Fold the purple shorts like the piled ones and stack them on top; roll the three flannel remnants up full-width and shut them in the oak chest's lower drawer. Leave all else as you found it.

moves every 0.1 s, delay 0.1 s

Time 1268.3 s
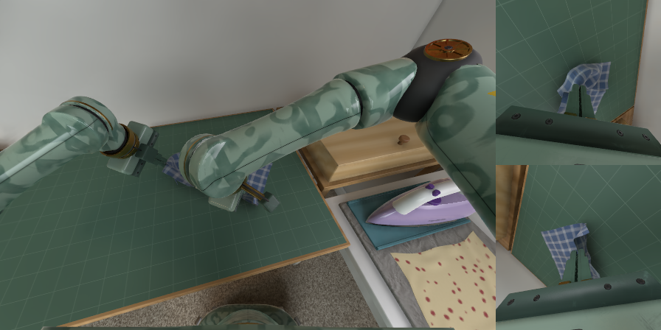C551 R498601309515592537466540414002e558531306 L442600331515592537533460585002e380569266 E500552

R492520481494500503500 L492519480493500503500
R493520481494500503500 L493519480493500502500
R493519480494500502500 L493519481494500502500
R493519480494500502500 L493520481495500502500
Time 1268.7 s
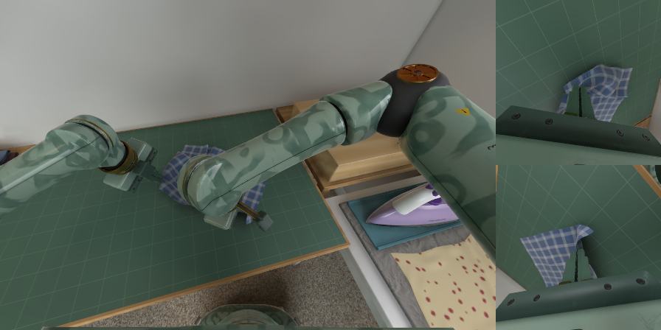C551 R495609301511595529465531412002e556537306 L439608322512595529535469589002e378569261 E500552

R493519483495500502500 L493519483495500502500
R496512490 L496512489
R499504496
hold
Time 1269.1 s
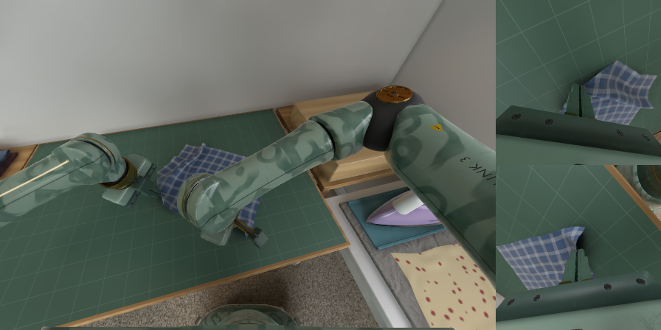C551 R493616294509597523464524410002e554544306 L437616316509597523535475590002e376570257 E500552

hold
hold
hold
L500500500
hold
R500500499
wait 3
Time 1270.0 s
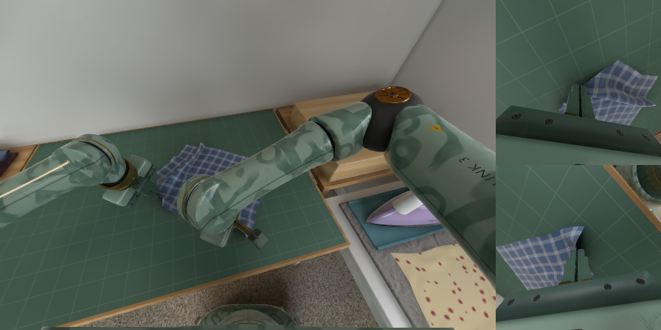C551 R493616294509597523464524410002e554544306 L437616316509597523535475590002e376570257 E500552

R499499498500500500510 L500500498500500500509
R499499497500500500518 L499500496500500500519
R499500496 L498499495
R499499495500500500504 L498498496500500500504
R498494494499500501500 L499494495499500501500
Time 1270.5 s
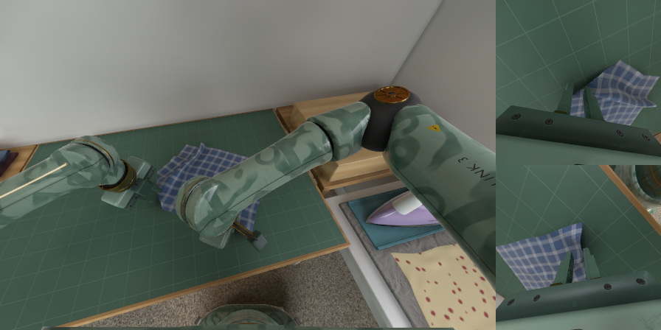C551 R492616293509597523464524410020e553543306 L436616315509597523535475590021e376569256 E500552

R498488494498500501504e501496500 L498489494498500501504
R498485494498500501500 L498485494498500501500
R498485494497500501506 L498485494497500501506
R500482499495500502500 L500482499495500502500
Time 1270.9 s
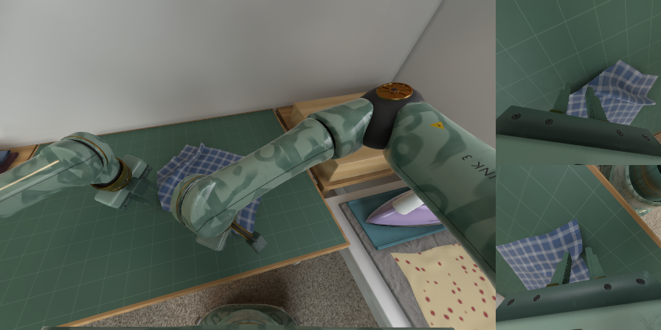C551 R491613291508598521464522409028e553542306 L435612313508597521535478591029e375567257 E500552

R502479506493500503506 L502479505492500503506
R504478509491500503500 L504478509491500504500
R504479508491500503500 L503479509491500504500
R502486504 L502486505
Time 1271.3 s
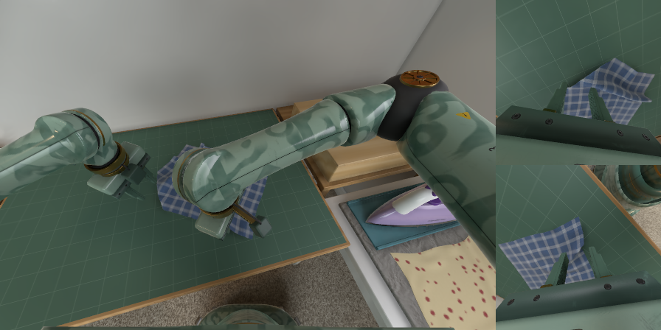C551 R492605292505599511463512408040e558538306 L436604314505599511536488592041e377563265 E500552

R501494501498500501500
L500499499
R500500500
B499499501
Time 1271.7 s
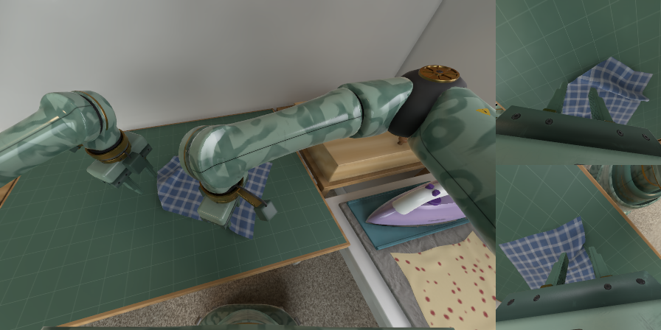C551 R493601293503600506463506407040e562537307 L437601316503600507536493593041e379561269 E500552

B492498510
B479495527
B465492546
B456489559
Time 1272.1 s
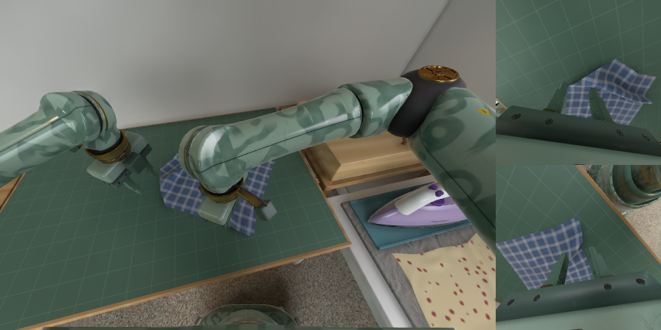C552 R492601293503600505463506407040e561537305 L436601315503600506536493593041e378561268 E500552

R500498497501500500500 B452488563
B455489559
B463491548
B476495531
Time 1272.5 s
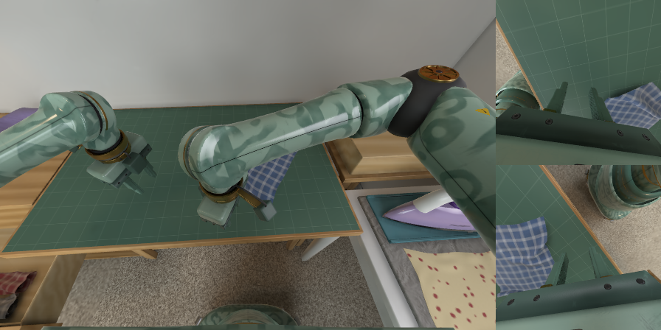C551 R493601294503600506463507407040e562537307 L437601316503600507536493593041e379561269 E500552

hold
hold
hold
hold
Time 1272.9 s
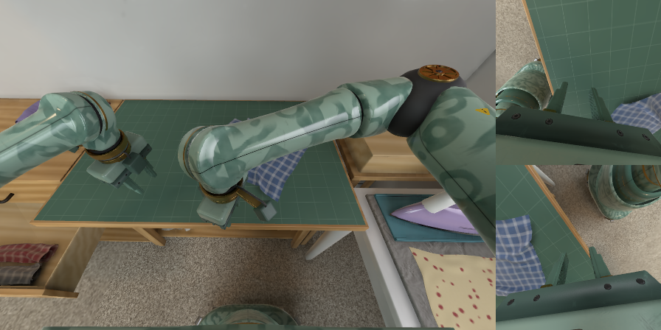C551 R492601294503600507463507407040e561537307 L437601316503600507536492593041e379561269 E500552

hold
hold
hold
R511499510500495500500 L514499500499495500500
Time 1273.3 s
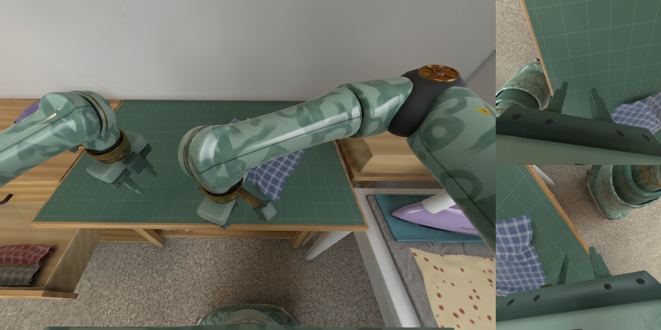C551 R492601294503600506463507407040e561537307 L437601316503600507536493593041e379561269 E500552

R522498519499489500500 L529498500499489500500
R528499525498486500500 L537498502499487501500
R527499525498486500500 L536499502498487500500
R526498524499487500500 L534499501498487500500
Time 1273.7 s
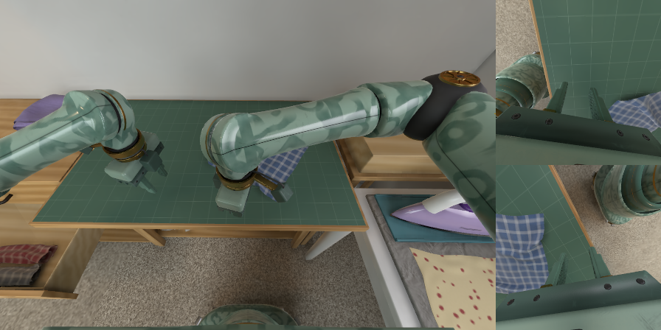C551 R500601300502600505475505403040e570539306 L446600316502600506525494597041e384561277 E500552

R526498524499487500500 L535498500499486500500
R527499524499487500500 L536498501499486500500
R527499525499487500500 L536498501498487500500
R526499524499487500500 L535499501498487500500e528498521
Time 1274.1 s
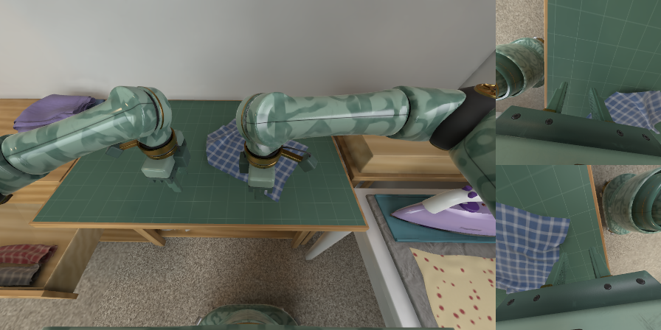C551 R511600311501600503494503400040e583542304 L461600317500600504505496600041e395559288 E500552

R526498524499487500500 L535499500499487499500e529498519
R526498524500486500500 L535499500499487499500e529497517
R526498524500486500500 L535498501499487500500e531494517
R527498524499487500500 L535498501499487500500e532494516
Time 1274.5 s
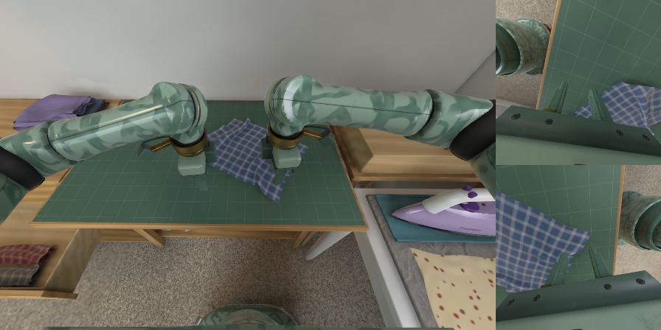C551 R522600321500600501514501401040e592545300 L476600317500600502486498599041e407558296 E500552

R526499524499487500500 L535499501499486500500e531495514
R521503523500486500500 L533502502499485499500
R515506522500484500500 L530506503500484499500
R512508521500484499500 L528508504500484500500
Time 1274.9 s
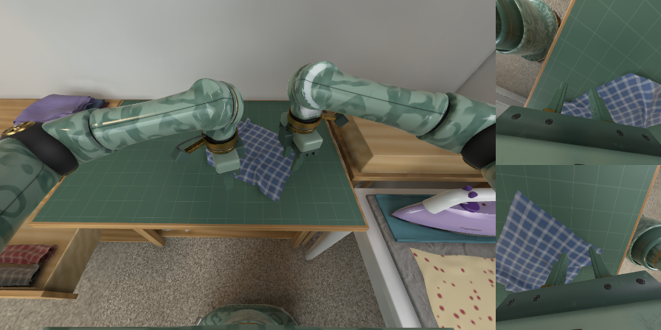C551 R532600331499600500533500406040e597548298 L490600318500600500466500594041e420555302 E500552

R511508521501484499500 L528508504500484500500
R511509521501484500500 L529508504501484499500
R512508522501484500500 L529509503501483499500
R512508522501484500500 L529508503501483500500e528504501
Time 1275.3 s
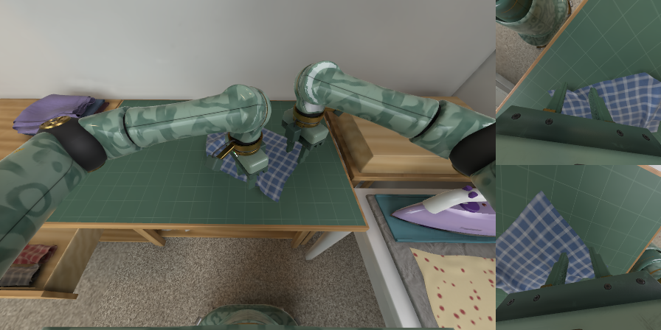C551 R537604340500600499554500416040e596552297 L502603319500600500445500583041e432555305 E500552

R512508521501484500500 L529508504500484500500
R512508521501484500500 L529508503500484499500
R512508522501484500500 L528508503501483499500
R511508522501484500500 L529508504501483500500
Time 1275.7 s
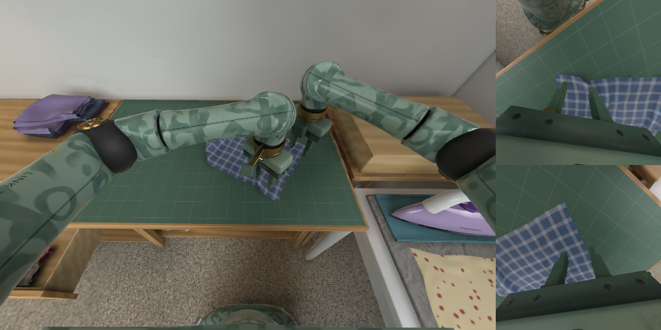C551 R542607349500600500572500431040e593556298 L515607321500600499426500568041e444556305 E500552

R511508520501485500500 L527508504500485500500
R507505512501491500500 L517505502500491499500
R502501504 L506501500501496499500
hold
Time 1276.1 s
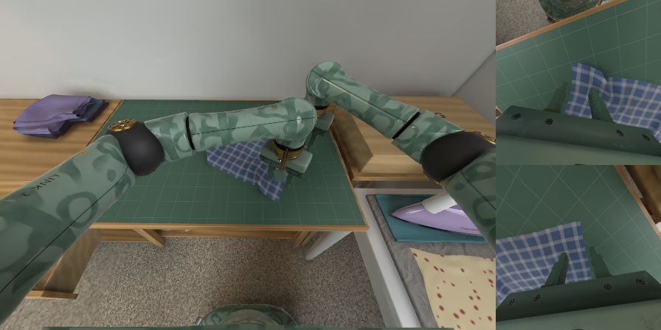C551 R546611357499600499584500446040e589558299 L525611322499600499414500551041e455556303 E500552

R500499499500500499500
hold
R500499500500500500500
hold
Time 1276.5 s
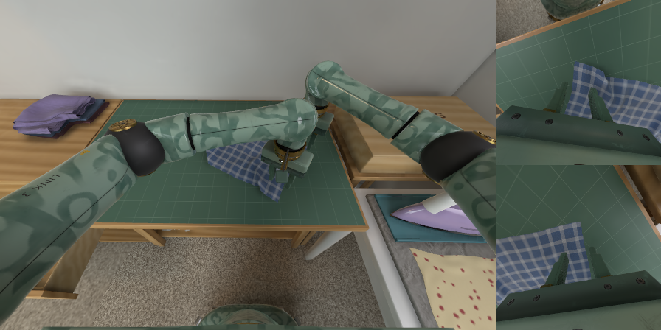C551 R546611357500600500584500447040e589558299 L525610322500600500414500550041e455556304 E500552

hold
R499499499 L499500499
hold
L499499499
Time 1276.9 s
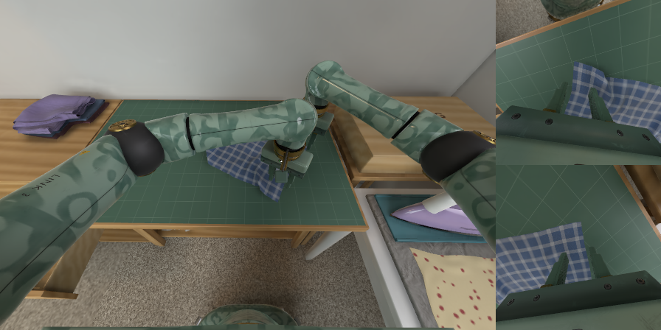C551 R546611357500600500584500446040e589558299 L525611322500600500414500550041e455556304 E500552

hold
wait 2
R501505500500499500500 L500506499500501500500
R502511500 L499512499
R502515501500499500500 L499515499500501500500
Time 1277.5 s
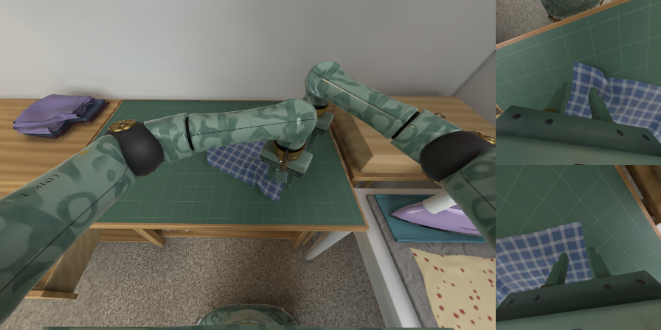C551 R546611358500600500585500447040e589558299 L525611322500600500414500551041e455557304 E500552

R502515501 L499514499
R501517500500499500500 L499515498500501500500
R501517500 L500515499
R500511500 L500510499
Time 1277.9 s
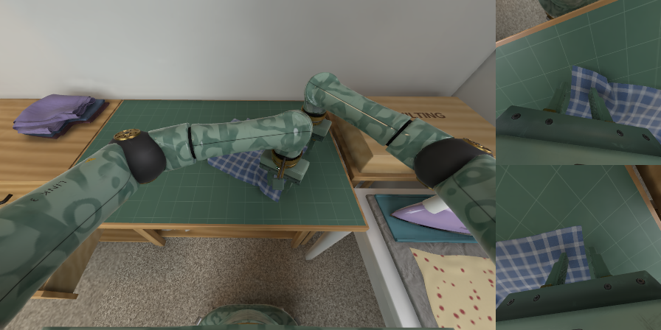C551 R547618358500600499585500448040e588562298 L524618322500600500415500552041e455561302 E500552

hold
R500500499501500500500
hold
hold
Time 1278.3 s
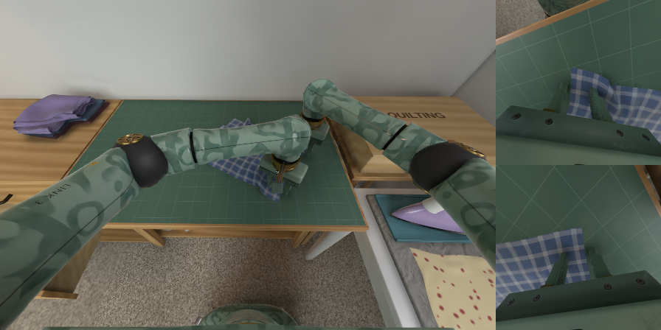C551 R547621358500600500586500448040e588563298 L524620322500600500415500552041e455562302 E500552

hold
R500500500
hold
hold
R500500500500500500492 L500500500500500500492
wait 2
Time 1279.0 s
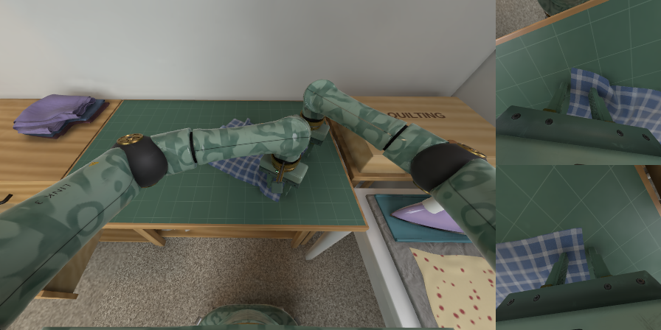C551 R547621358500600500586500448038e588563298 L524620322500600500415500552033e455562302 E500552

hold
hold
L500500499500500500497
L500500499500500500490
hold
